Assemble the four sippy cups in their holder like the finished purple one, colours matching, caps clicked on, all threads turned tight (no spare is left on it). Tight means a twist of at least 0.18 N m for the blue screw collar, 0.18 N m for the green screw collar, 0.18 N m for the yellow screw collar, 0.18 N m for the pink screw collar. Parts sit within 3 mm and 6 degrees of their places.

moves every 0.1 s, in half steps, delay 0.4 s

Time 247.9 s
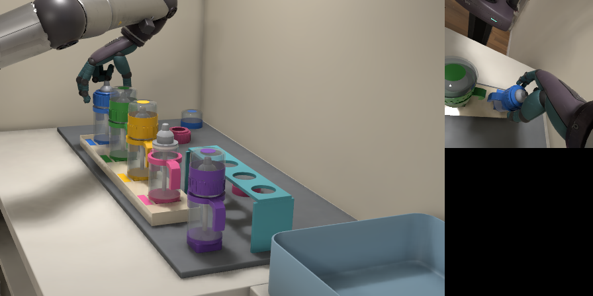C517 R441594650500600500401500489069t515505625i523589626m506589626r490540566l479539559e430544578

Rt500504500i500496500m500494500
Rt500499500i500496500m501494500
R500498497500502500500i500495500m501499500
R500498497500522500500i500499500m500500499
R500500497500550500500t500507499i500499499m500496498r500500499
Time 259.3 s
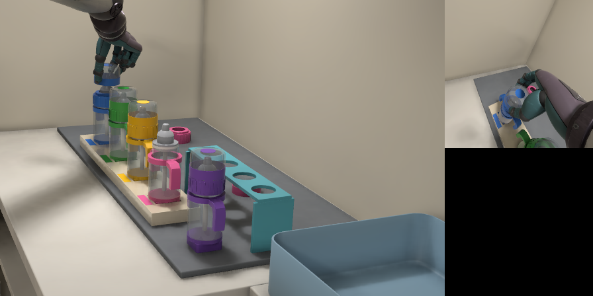C517 R441582650474593525543488589047t515515624i524576625m506577625r490543556l478542551e412514533

R494504499492502486500
R493512501
R496518498497500493500
R499524498
R499526498
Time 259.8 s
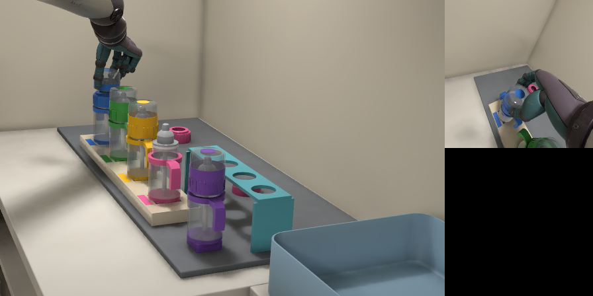C517 R441584650476594524543488590047t515514624i524576625m506577625r490543556l478542551e412515533

R499528498
R497532497
R497532497
hold
hold
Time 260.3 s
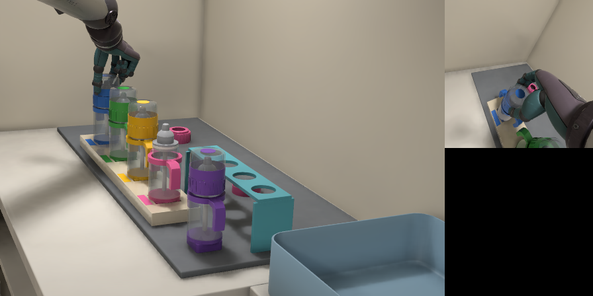C517 R441587650480596522542488590048t516514624i524576625m506577625r490543556l478542551e411512536

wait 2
R496516498
R496504498
R496498498
R496494498
R497494497
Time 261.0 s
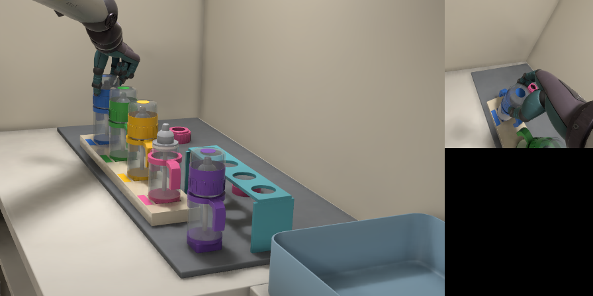C517 R441588650480595522542487590047t518515624i525577625m506577625r490543556l478542551e411513536

hold
hold
Rt501523496i499489498m500489497
R499496498502498499500t500508499i500496499m500496499
Rt500499500i500501500m500501500
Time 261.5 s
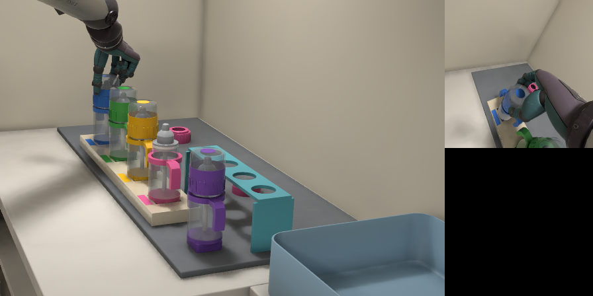C517 R441587650480596521542489590048t517514624i524577625m506577625r490543556l478542551e410512536

R499492498t500497500i500503500m500503500
R499470498500500500500t500495500i500505500m500505500
R499448498500502500500t499485500i500517500m500517500r500498504l500498504
R504432502499502498500i499515500m500515500l500499503
R513430510t499491500i499510500m500510500r500498507l501498506
R539448530495500497500t499498500r500500504l501499503
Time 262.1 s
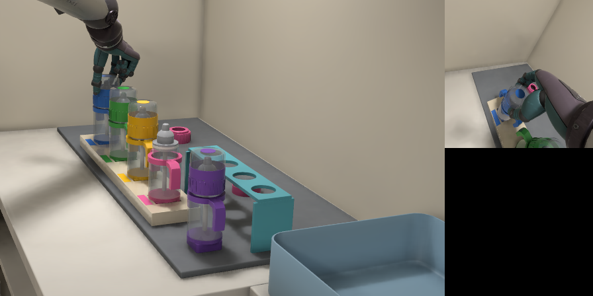C517 R441586650480596522541488590053t517512624i524579625m506580625r490543556l478542551e411512535

R564474551492500493500r500500504l500500502e534520562
R588498568491500492500r500500502l500500502
R597510576490500490500t500501500r500500502
R600522576488500489500r500500502
R596534574488500489500l500500502
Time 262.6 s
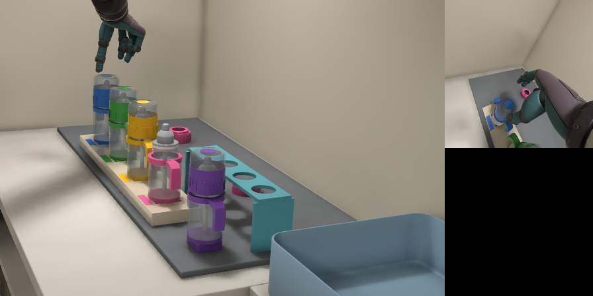C517 R445573653482596520542489590081t515499624i524594625m506594625r490541562l479539556e407509537

R587558566490500488500r500499501
R575580558490502488500r500499501
R558604543490500488500
R542616533490500488500l501500500
R526618520490500488500e522556544
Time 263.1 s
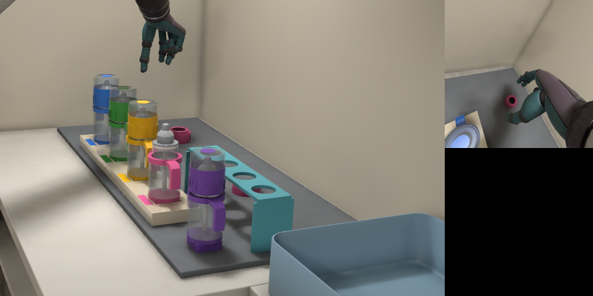C517 R468578670488599511541494591080t515500624i524594625m506594625r490541565l478539559e419520559

R514608512491500489500
R505586503494500492500
R500564500495500494500
R499534498
hold
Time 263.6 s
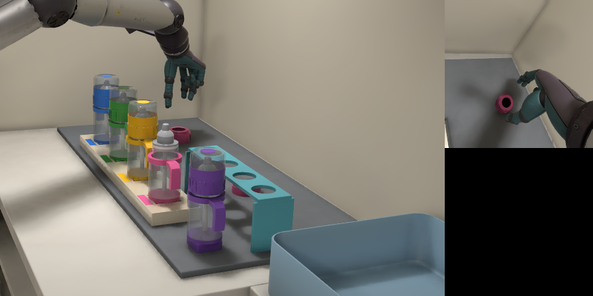C517 R479602679497600503541499591080t515500624i524594625m506594625r490540566l479539559e426534576

R500500497
hold
hold
hold
R499518498t500505500i500495500m500495500
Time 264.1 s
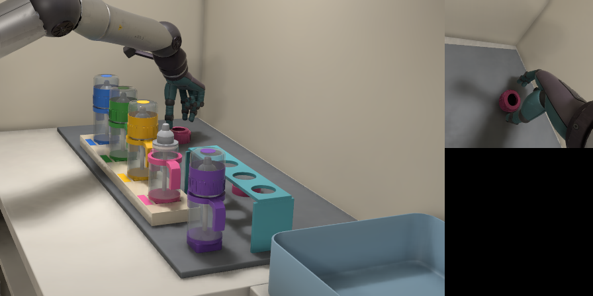C517 R480613679500600500541500591080t515500624i524594625m506594625r490540566l479539559e427539579

R499536498
R499546498i500495500
R500538497t500505500i500495500m500495500
R500522497i500495500m500495500
Rt500504500i500495500m500495500
Rt500504500i500495500m501495500
Rt500504500i500495500m501495500
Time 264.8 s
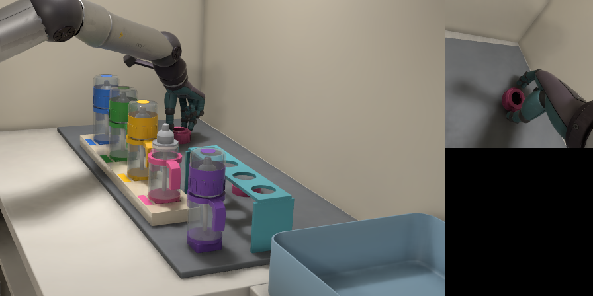C517 R480619679500600500541500591070t515504624i524589625m506589625r490540566l479539559e428541580

R499498498t500504500i500495500m500495500
R499494498t500504500i500495500m500495500
R497474497500496500500t500499500i500495500m500495500
R499448493500492500500t500502500i500499500m500499500
R501418482500482500500t500510499i500497499m500497499r500500498l500500499
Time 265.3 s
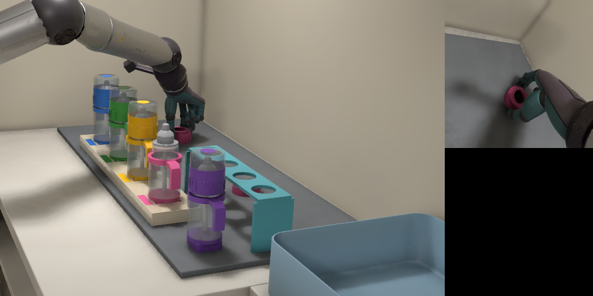C517 R480621679500600500541500591056t515510624i523581625m507582625r490540566l479539559e429542580

R499400467500474500500t501519498i500495499m500495498r500500497l500500497
R497394446501468502500t501519498i499493499m500493498
R497398426501466502500t501519498i499490499m500490498r500500497e508482430
R499410409500466500500r500500497l501501498e507484420
R499420396500464500500l501501498
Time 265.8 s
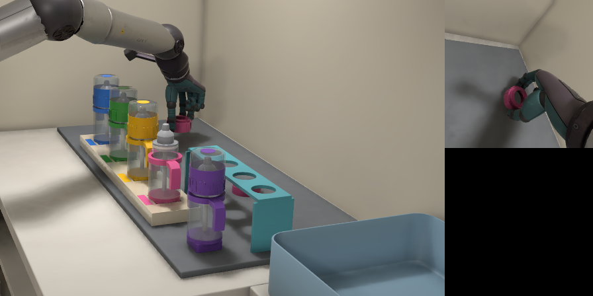C517 R480612678500600500534500594053t515511624i524579625m506579625r490540565l479539559e428540578

R500432388500464500500r500500497l501501498
R497442382500464503500r500500497l500500498
R498452379500466503500
R498458376500466503500r500501497l500500498
R497464374498464501500
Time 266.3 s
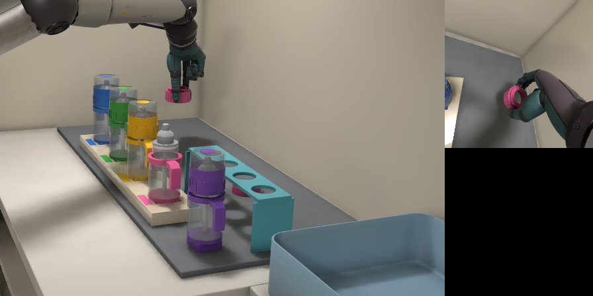C517 R480591660501600500508500600051t515512624i524579625m507578625r490540561l479540555e429535562

R497468372498464501500e495508430
R497470372498464501500r499501499l500501499
R497470372500466503500
R498470373500466500500
R498470373500466500500t502519497r500502499
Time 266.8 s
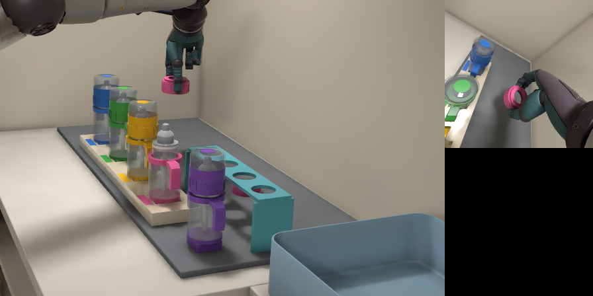C517 R480581632501600500481500598051t515512624i524579625m507578625r491541557l479541552e428533543

R498472373498464501500
R497476372498464501500
R497482372498464501500e495514465
R497490372498466501500
R497508374498466501500
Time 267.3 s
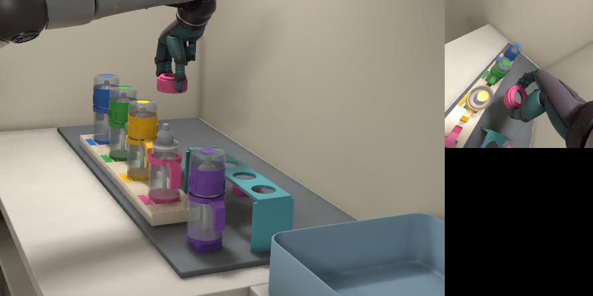C517 R479574604501600501455500589051t515512624i524579625m507578625r490542556l478542552e425533529

R499528383498466501500
R499554409498468501500
R498570440498472501500
R496570470498482501500
R496556488
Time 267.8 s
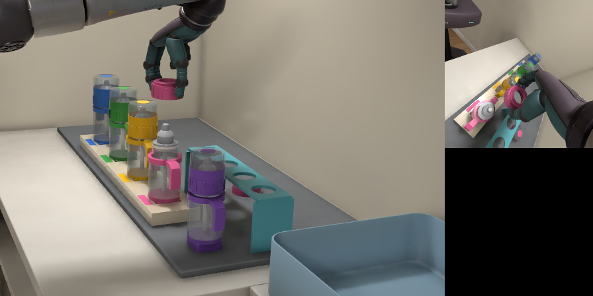C517 R479572576501600501433500574051t516512624i524579625m507578625r490543556l478542551e423535520

R497532497
hold
R498502501
hold
hold
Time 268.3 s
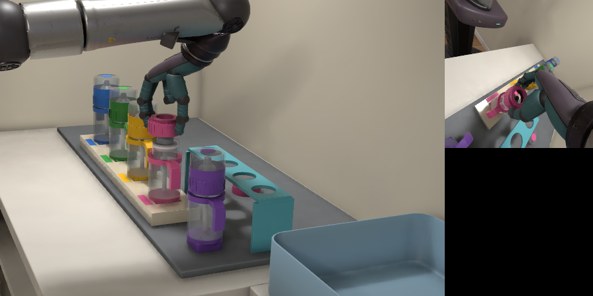C517 R479585565500600501422500563051t516512624i524579625m507578625r490543556l478542551e423541515

hold
hold
R496498501
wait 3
R500502500
R503508500e508512504
R501520502e510518500
R498528501
R497528500
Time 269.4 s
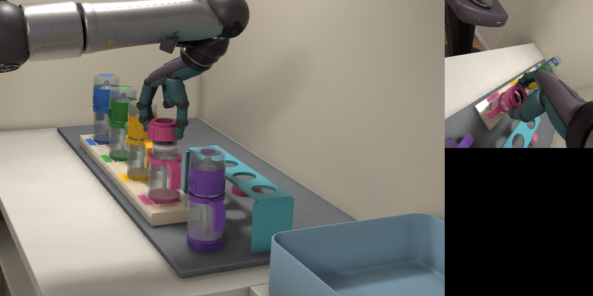C517 R479586565500600500422500563051t516512624i524579625m507578625r490543556l478542551e423542514

R497522500500504500500
R498514501500524500500
R499506498500552500500
R499500498499584498500
R499500498500608500500e425462422
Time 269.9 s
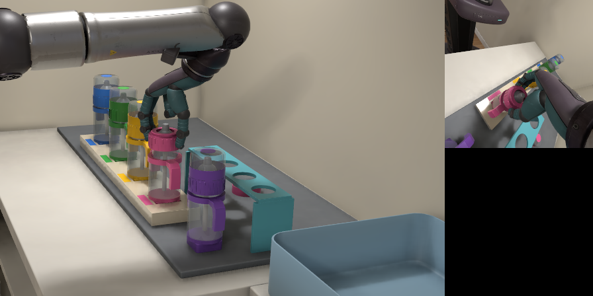C517 R480591565500600500422500563051t516512624i524579625m507578625r490543556l478542551e424544513

R499500498500620500500
R499500498502626499500
R497500497502626499500
R497500497502626499500
R496500498500626500500
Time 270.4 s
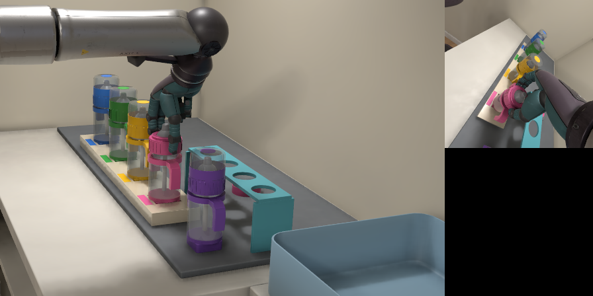C517 R480592565500600499466501594051t515512624i524579625m507578625r490543556l478542551e416540504

R496502498500624500500
R496502498499616498500
R496502498499608498500
R496502498499598498500
R496500498499588498500
